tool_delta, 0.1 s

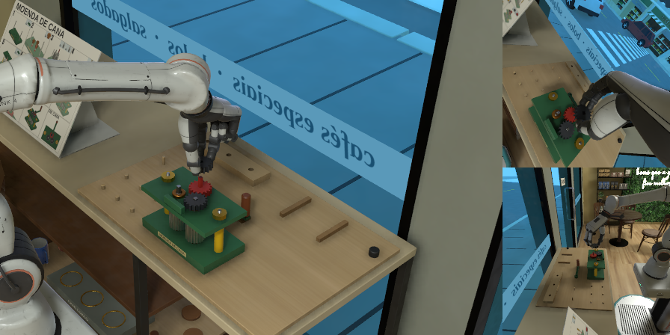R -61 940 1386, 2 100 0, 30 -1 95, 35, tips 21 36 176, 34 93 178, 9 93 178, -14 62 80, -31 59 72. Base. Camera 1176, 3 57 82, 100 -5 0

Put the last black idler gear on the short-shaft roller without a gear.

R533497500500503469486t503528492i498486496m500488496r500500500l501500500 B500500500
